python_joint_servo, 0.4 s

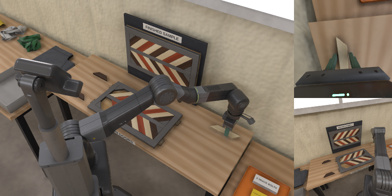R joints 85 75 24 0 81 55, 65 -755 27, 0 0 -100, -65 76 0, 39. Torso joints 478. Base. Camera -690 -170 1124, 70 -15 -70, -21 -98 -1
arm.servo_j([1.476, 1.305, 0.427, -0.003, 1.406, 0.955])
arm.gripper.move(0.039)
torso.move(0.478)
base.move(0.000, 0.000, 0.000)

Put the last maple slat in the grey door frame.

arm.servo_j([1.477, 1.314, 0.424, -0.002, 1.401, 0.955])
arm.gripper.move(0.020)
